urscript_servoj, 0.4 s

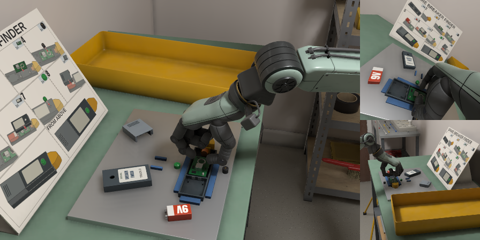R joints -2 -2 102 -23 -69 41, 559 -45 43, 2 1 -100, 80 -60 1, 10, tips 22 35 129, 23 77 131, 8 52 89, -13 49 80. Torso joints 807. Camera 722 608 600, -15 -81 -56, -98 18 0
servoj([-0.0288, -0.0383, 1.7718, -0.3994, -1.2103, 0.7207])
rq_move(232)
set_thumb([0.022, 0.035, 0.129])
set_index([0.023, 0.077, 0.131])
set_middle([0.008, 0.052, 0.089])
set_ring([-0.013, 0.049, 0.080])
set_torso([0.807])

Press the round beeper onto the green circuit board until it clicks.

servoj([-0.1764, 0.0111, 1.7061, -0.6497, -1.4922, 1.2610])
